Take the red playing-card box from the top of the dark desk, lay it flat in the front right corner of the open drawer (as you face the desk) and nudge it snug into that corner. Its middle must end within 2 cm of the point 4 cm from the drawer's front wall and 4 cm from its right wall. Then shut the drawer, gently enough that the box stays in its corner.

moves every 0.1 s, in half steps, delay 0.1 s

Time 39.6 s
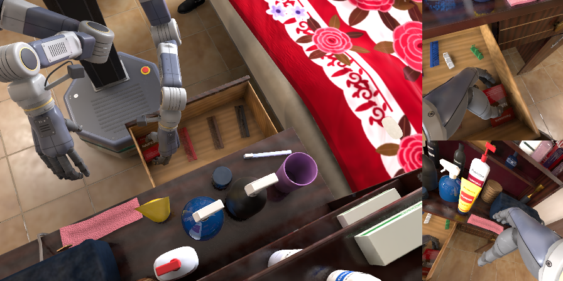C571 R431682305515599498525494403096t515488623i521606624m504606625r487607622l472604602e428685384 L463755330445584505460468586057t514490624i524416625m506420625r491460566l479461559e472727425

L507402524477496492500m500496500
L503402534476496490500m500495500
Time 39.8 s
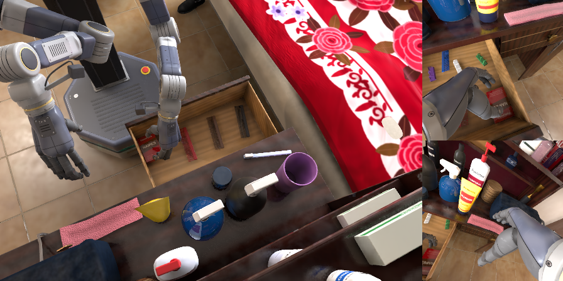C571 R431682305515599498525494403096t515488623i521606624m504606625r487607622l472604602e428686384 L464745332448585497457477587057t514490624i524416625m506420625r491460566l479461559e471728426

L499410547474498492500
L492426562474498492500
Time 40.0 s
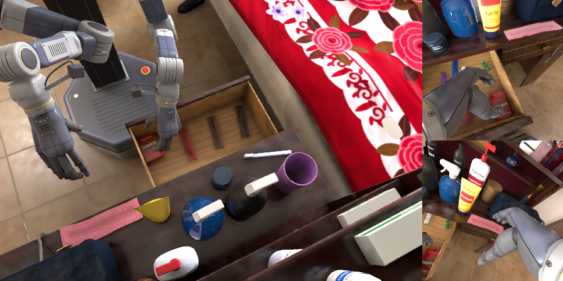C571 R431682305515599498525494403096t515488623i521606624m504606625r487607622l472604602e428686384 L465734335451587488455487588059t514490624i524416625m506416625r491460566l479461559e468729429

L484454582474496492500
L477480595477498494500
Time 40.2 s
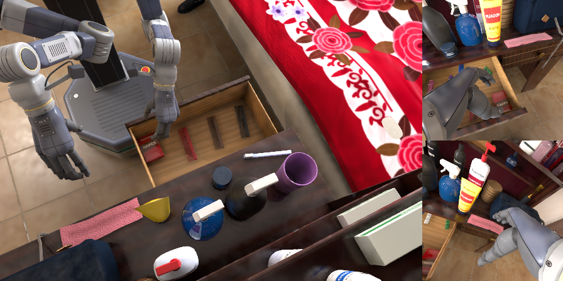C571 R431682305515599498525494403096t515488623i521606624m504606625r487607622l472604602e428686384 L464727343454586479454497589059t514490624i524416625m506416625r491460566l479461559e462730435

L474496595480498494500
L472506591482498496500e362446611
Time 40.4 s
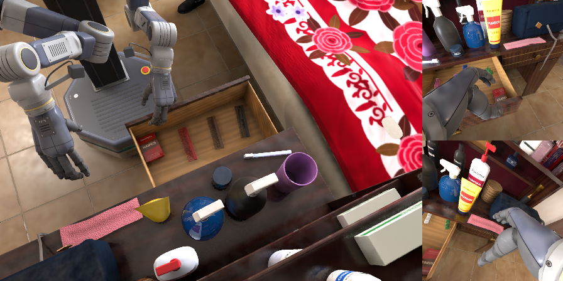C571 R431682305515599498525494403096t515488623i521606624m504606625r487607622l472604602e428685384 L461725353456585471453506588059t514490624i524416625m506416625r491460566l479461559e447729445

L474516586482498496500e382420619
L476522584482500493500e400398621
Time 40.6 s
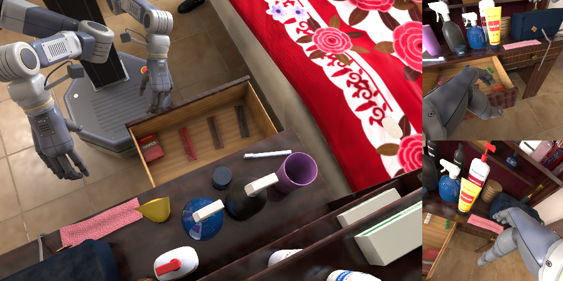C571 R431682305515599498525494403096t515488623i521606624m504606625r487607622l472604602e428685384 L459726363458583464452513587059t514490624i524416625m506416625r491460566l479461560e431723458

L485542567480498492500e434394609
L492570545476496490500e481412591
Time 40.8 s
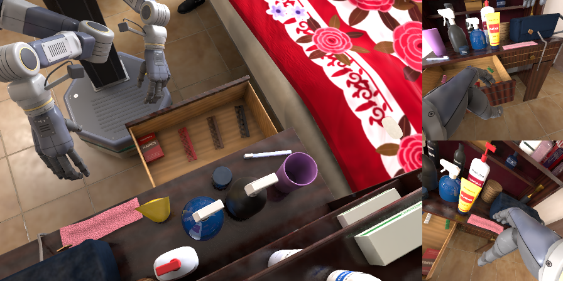C571 R431682305515599498525494403096t515488623i521606624m504606625r487607622l472604602e428685384 L457729371461582458452521585059t514490624i524416625m506416625r491460566l479461560e420712471

L502588524476496490500e516452566
L511592506479494490500e533494530
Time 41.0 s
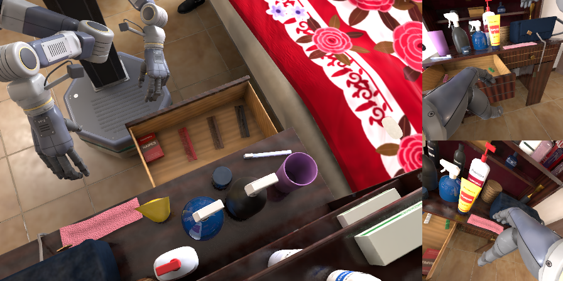C571 R431682305515599498525494403096t515488623i521606624m504606625r487607622l472604602e428685384 L456738375464579450452531582059t514490624i524416625m506416625r491460566l479461560e417702482

L514576489484494493500e528520500
L514546477491498494500
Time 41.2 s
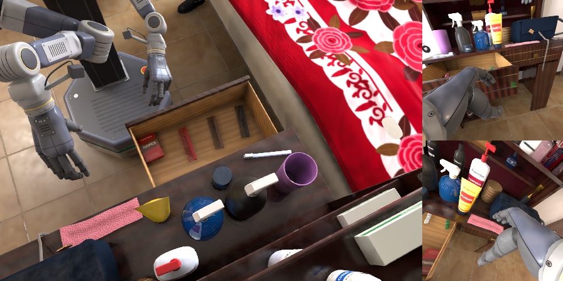C571 R431682305515599498525494403096t515488623i521606624m504606625r487607622l472604602e428685384 L458748374468576443451538579059t514490624i524416625m506416625r491460566l479461560e421701486

L508518477497500497500
L503504489
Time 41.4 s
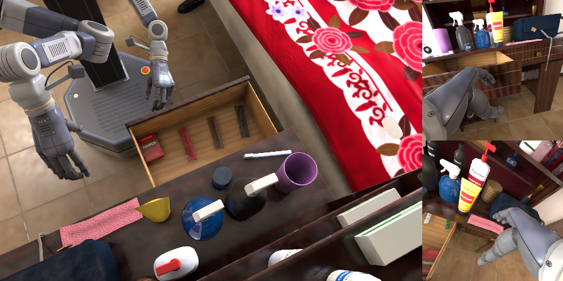C571 R431682305515599498525494403096t515488623i521606624m504606625r487607622l472604602e428685384 L460752371469575441452541578059t514490624i524416625m506416625r491460566l479461560e423704484

hold
hold
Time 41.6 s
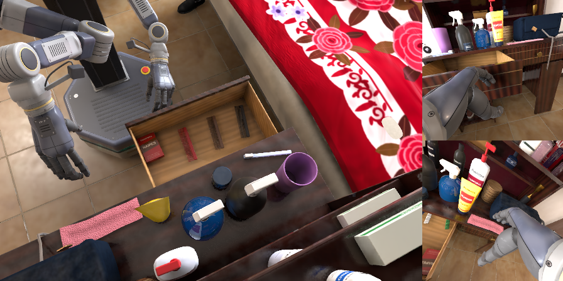C571 R431682305515599498525494403096t515488623i521606624m504606625r487607622l472604602e428685384 L460752371469575441451541577059t514490624i524416625m506416625r491460566l479461560e424706483

hold
L503498491
L508498480
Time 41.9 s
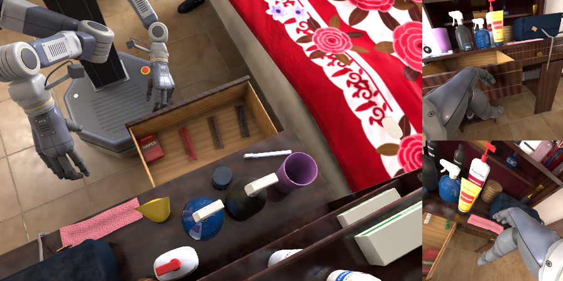C571 R431682305515599498525494403096t515488623i521606624m504606625r487607622l472604602e428686384 L460752371469575442451541577059t514490624i524416625m506416625r491460566l479461560e424706483

L513500470499500499500
L517500460499498499500m500496501
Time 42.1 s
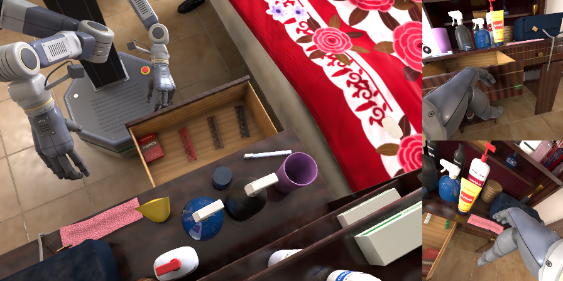C571 R431682305515599498525494403096t515488623i521606624m504606625r487607622l472604602e428686384 L461752369469575441452541577058t514490624i524416625m506419624r491460566l479461560e425708482

L524502445m500491502
L529502431500498497500m500489502
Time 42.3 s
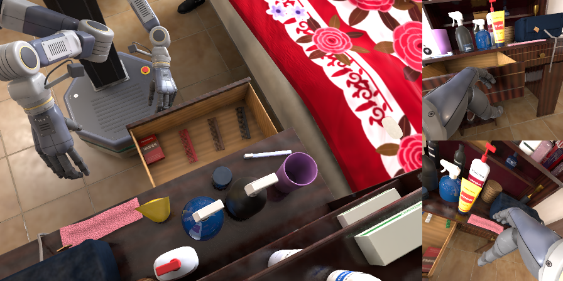C571 R431682306515599498525494403096t515488623i521606624m504606625r487607622l472604602e428685384 L463752365470575440451542577055t514490624i524416625m507424624r491460566l479461560e426711479

R500502497 L533504423500496497500m499487502
L533502421500496497500m499486501
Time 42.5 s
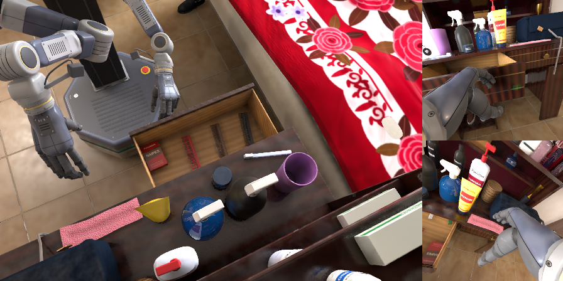C571 R431682305515599498525494403096t515488623i521606624m504606625r487607622l472604602e428686384 L466752358472575440451543576055t514490624i524416625m507423624r491460566l479461560e429715474

L536502421500498497500m499485501
L536502421500498497500m499485501
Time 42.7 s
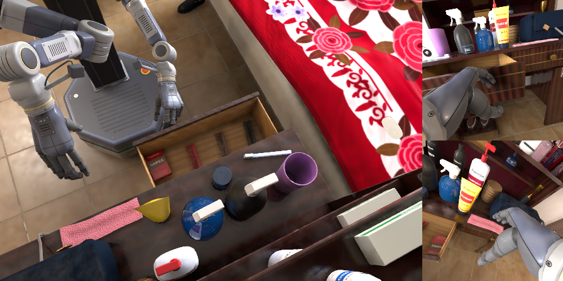C571 R431682305515599498525494403096t515488623i521606624m504606625r487607622l472604602e428686384 L470752350474575439450543575056t514490624i524416625m506422625r491460566l479461560e433720467

L536500421500496497500m500485501
L536500421500496497500m500485500
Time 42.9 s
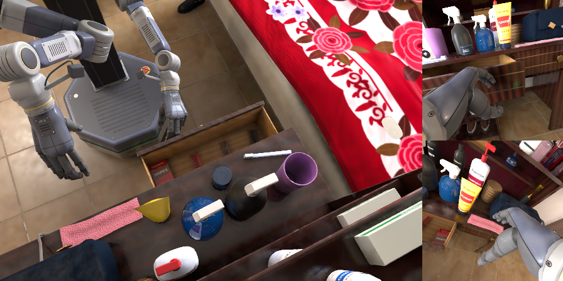C571 R431682305515599498525494403096t515488623i521606624m504606625r487607622l472604602e428686384 L473752342475575439450544574057t514490624i524416625m506420625r491460566l479461560e438724460

L538498422499496496500m500485500
L536498423499496496500
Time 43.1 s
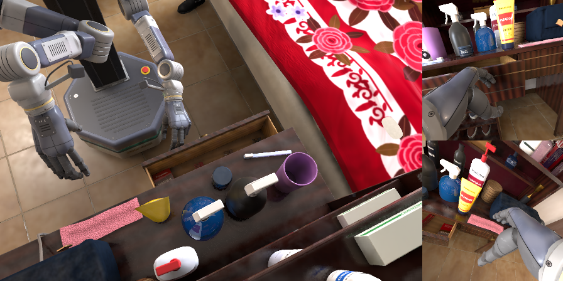C571 R431682305515599498525494403096t515488623i521606624m504606625r487607622l472604602e428686384 L477753333476575438449545574058t514490624i524416625m506418625r491460566l479461560e443727454

L535496428499496496500m500486500
L532496436m500485500
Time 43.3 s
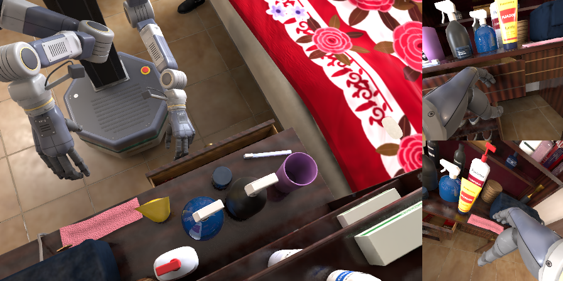C571 R431682305515599498525494403096t515488623i521606624m504606625r487607622l472604602e428686384 L481753325478575437449546573058t514490624i524416625m506417625r491460566l479461560e448729447

L525496452499498499500
L518494465499498499500
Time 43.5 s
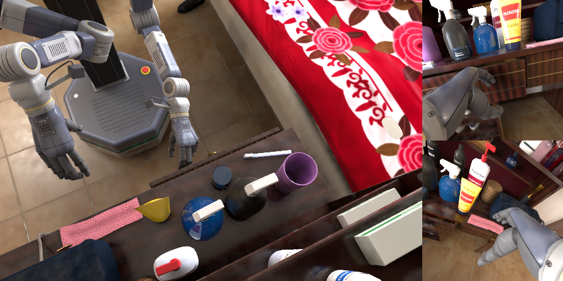C571 R431682305515599498525494403096t515488623i521606624m504606625r487607622l472604602e428686384 L484753318479575437449546572059t514490624i524416625m506417626r491460566l479461560e453730442

L514494474
L511494483
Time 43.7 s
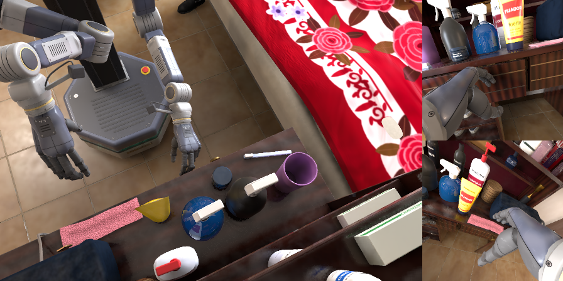C571 R431682305515599498525494403096t515488623i521606624m504606625r487607622l472604602e428686384 L485753315480575437448547572059t514490624i524416625m506416626r491460566l479461560e455730439

L508494489m499486499
hold
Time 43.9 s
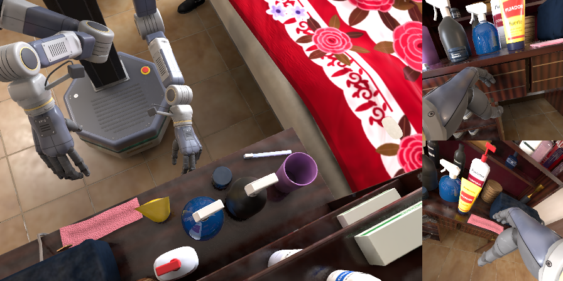C571 R431682305515599498525494403096t515488623i521606624m504606625r487607622l472604602e428686384 L486753313480575437448547572059t514490624i524416625m507416626r491460566l479461560e456730437

hold
hold
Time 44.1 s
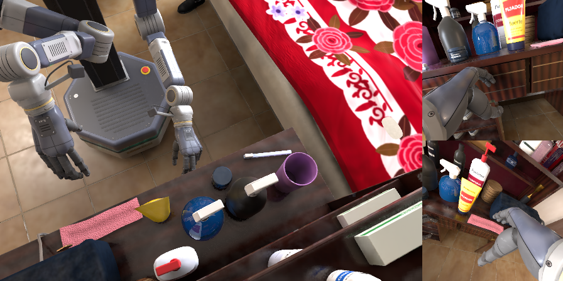C571 R431682305515599498525494403096t515488623i521606624m504606625r487607622l472604602e428686384 L486753313480575437448547572059t514490624i524416625m506416625r491460566l479461560e457730437

hold
L506494494
L507492493
L508492491
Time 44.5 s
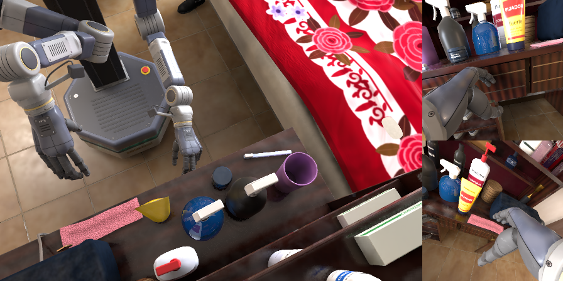C571 R431682305515599498525494403096t515488623i521606624m504606625r487607622l472604602e428686384 L486753313480575437448547572059t514490624i524416625m506416625r491460566l479461560e457730437

L508494491
L507494493
